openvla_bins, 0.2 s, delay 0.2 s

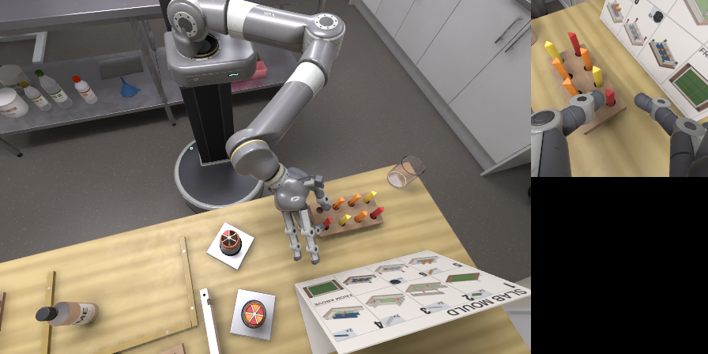R 152 104 680, 68 57 46, -37 81 -46, 40, tips 0 -33 175, 30 125 156, 0 30 178, -30 122 159. Camera 770, 7 -47 -88

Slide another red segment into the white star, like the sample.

132 128 129 128 127 125 66 128 128 128 128 128 128 128 128 128 128 128 128
